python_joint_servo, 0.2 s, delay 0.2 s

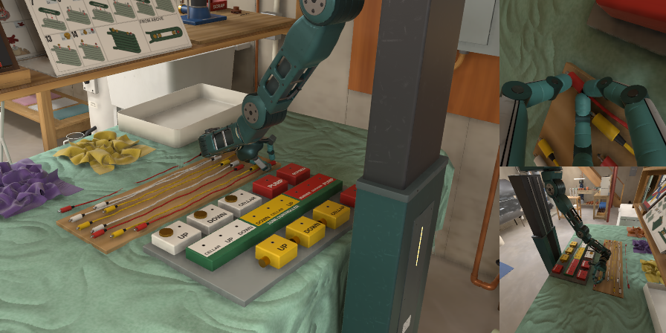R joints 11 27 33 -84 -90 -60, 415 -284 817, -18 -68 -71, 18 69 -70, 12, tips 0 -23 153, 9 5 150, -9 5 150. Torso joints 746. Base. Camera -490 1075 1549, 53 -74 -42, -81 -59 2
arm.servo_j([0.198, 0.473, 0.574, -1.466, -1.572, -1.045])
arm.gripper.move(0.012)
arm.move_thumb(0.000, -0.023, 0.153)
arm.move_index(0.009, 0.005, 0.150)
arm.move_middle(-0.009, 0.005, 0.150)
torso.move(0.746)
base.move(0.000, 0.000, 0.000)

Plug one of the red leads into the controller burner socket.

arm.servo_j([0.250, 0.431, 0.977, -1.278, -1.685, -1.351])
arm.gripper.move(0.000)
arm.move_thumb(0.000, -0.023, 0.152)
arm.move_index(-0.004, -0.001, 0.142)
arm.move_middle(0.002, 0.000, 0.143)
